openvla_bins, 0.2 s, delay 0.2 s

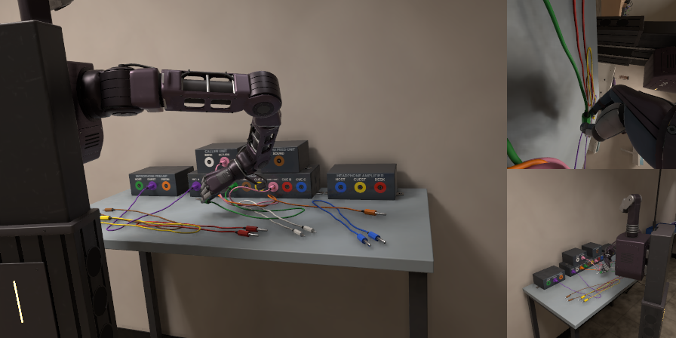R -140 90 1245, -54 56 62, -64 20 -74, 4, tips 14 28 104, 13 50 105, 5 38 53, -9 35 47, -18 35 43. Base. Camera 363, -8 -98 -19

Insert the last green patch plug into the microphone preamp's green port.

100 122 149 130 156 133 0 128 130 127 129 125 127 128 128 128 128 128 128 128 128 128 128 128 128
